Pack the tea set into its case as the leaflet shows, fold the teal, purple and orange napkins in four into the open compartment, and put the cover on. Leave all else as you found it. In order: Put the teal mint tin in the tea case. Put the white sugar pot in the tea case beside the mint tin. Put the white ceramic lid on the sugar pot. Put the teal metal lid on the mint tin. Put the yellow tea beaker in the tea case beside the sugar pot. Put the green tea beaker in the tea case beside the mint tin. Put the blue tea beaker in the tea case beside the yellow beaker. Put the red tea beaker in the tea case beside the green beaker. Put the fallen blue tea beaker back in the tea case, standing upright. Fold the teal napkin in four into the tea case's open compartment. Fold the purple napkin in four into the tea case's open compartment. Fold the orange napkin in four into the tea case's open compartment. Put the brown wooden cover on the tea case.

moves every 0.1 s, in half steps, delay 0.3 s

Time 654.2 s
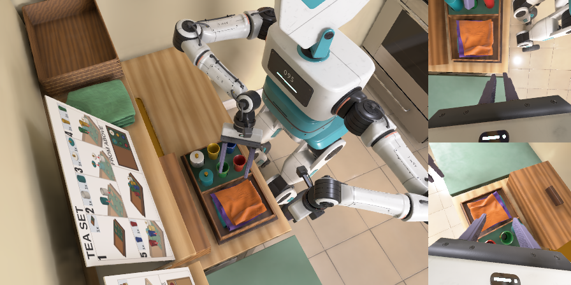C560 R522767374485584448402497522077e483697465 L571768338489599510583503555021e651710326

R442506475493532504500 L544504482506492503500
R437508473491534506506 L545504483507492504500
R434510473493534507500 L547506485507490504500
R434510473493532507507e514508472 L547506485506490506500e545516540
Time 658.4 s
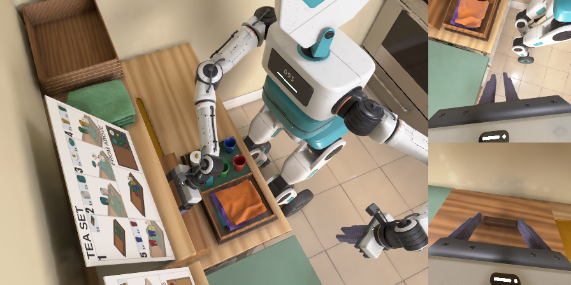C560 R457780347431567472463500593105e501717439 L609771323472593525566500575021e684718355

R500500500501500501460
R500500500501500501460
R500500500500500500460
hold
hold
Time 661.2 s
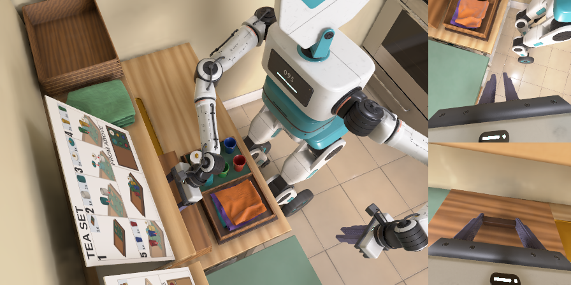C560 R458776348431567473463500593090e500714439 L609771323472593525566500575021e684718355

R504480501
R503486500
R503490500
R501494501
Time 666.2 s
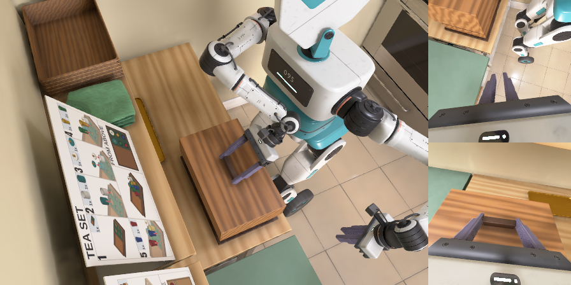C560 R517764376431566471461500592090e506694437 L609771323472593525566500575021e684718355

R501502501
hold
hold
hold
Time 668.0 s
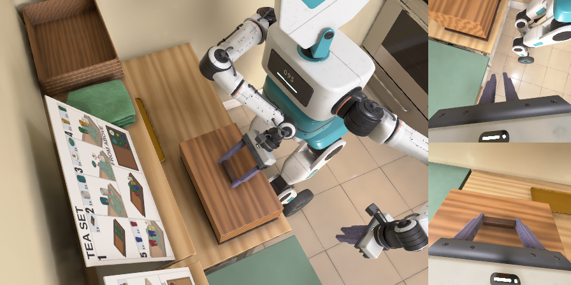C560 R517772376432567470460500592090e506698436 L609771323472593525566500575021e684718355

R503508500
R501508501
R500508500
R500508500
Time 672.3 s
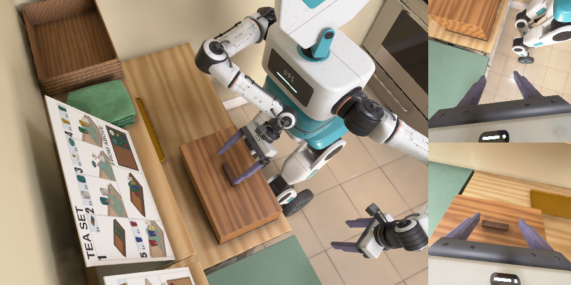C560 R517765380435569467454500589112e501693441 L609771323472593525566500575081e684718355

R468488556509472489500
R468490556509474489500
R468490556510474490500e459492621
R470494558510472490500
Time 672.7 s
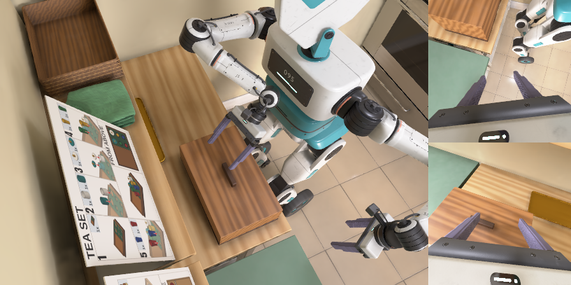C560 R511761391447575461439498579112e488689460 L609771323472593525566500575081e684718355

R471496556510472493500
R471500556510472493500
R474504556510472496500
R475508558511470497500
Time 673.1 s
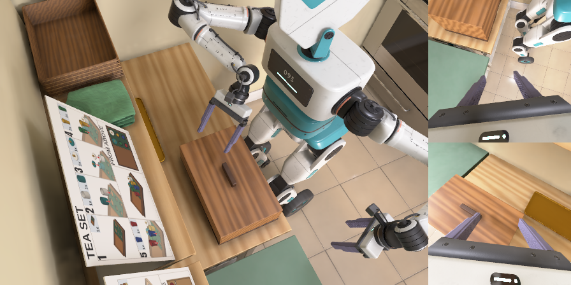C560 R504759403463582456423499564112e479688486 L609771323472593525566500575081e684718355

R475510558511470497500
R475508558510470499500
R475508558510470499500e525516585
R475508558510470499500
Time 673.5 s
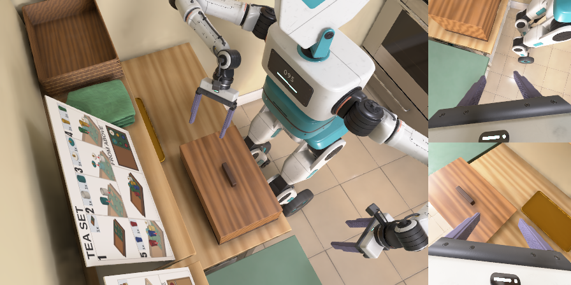C560 R499760416476586455411499546112e478692511 L609771323472593525566500575081e684718355

R475508558510470499500
R475510558510470499500
R475508558510470499500
R475508558510470499500
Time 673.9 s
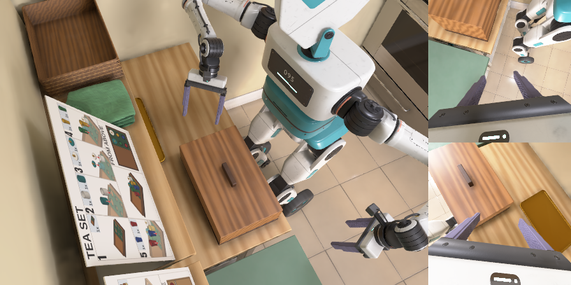C560 R493762428487589457403498524112e483697530 L609771323472593525566500575081e684718355

R477508556510472499500
R480506548507476499500
R484504538507480499500
R490504527506486500500
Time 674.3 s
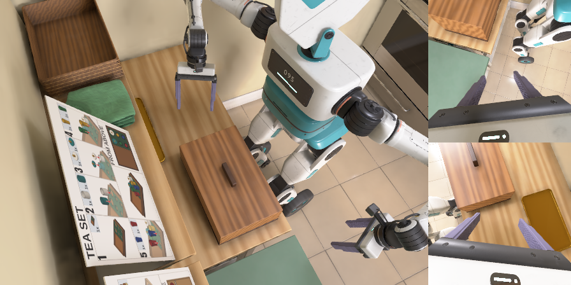C560 R488763441498592461400499502112e489702542 L609771323472593525566500575081e684718355

R493504515503492500500
R496502507503496500500
hold
R500500500
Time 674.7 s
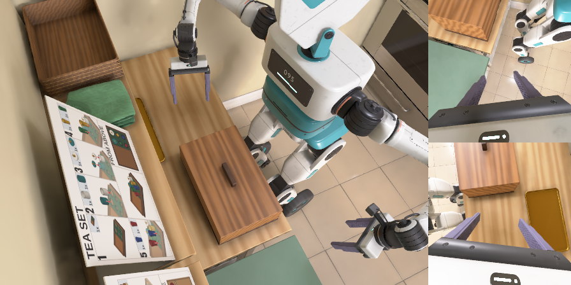C560 R485764449505594466401500486112e493704547 L609771323472593525566500575081e684718355

hold
hold
hold
hold
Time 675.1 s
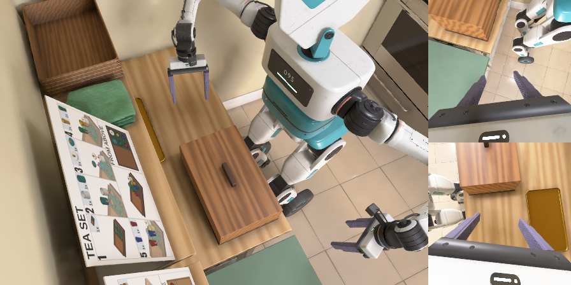C560 R484765450505594467401500485112e493705547 L609771323472593525566500575081e684718355

hold
hold
hold
hold
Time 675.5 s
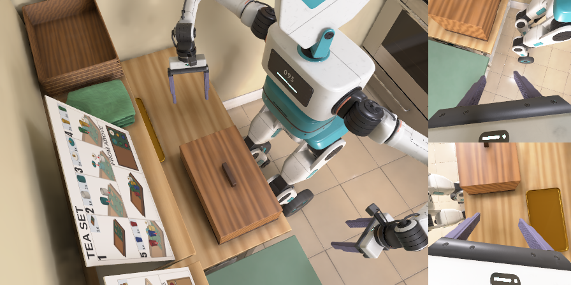C560 R484765450505594467401500485112e493705547 L609771323472593525566500575081e684718355

hold
hold
hold
hold
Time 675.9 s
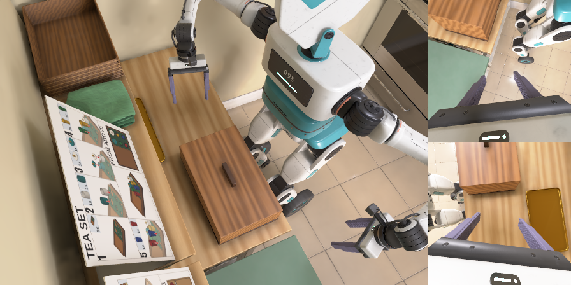C560 R484765450505594467401500485112e493705547 L609771323472593525566500575081e684718355

done
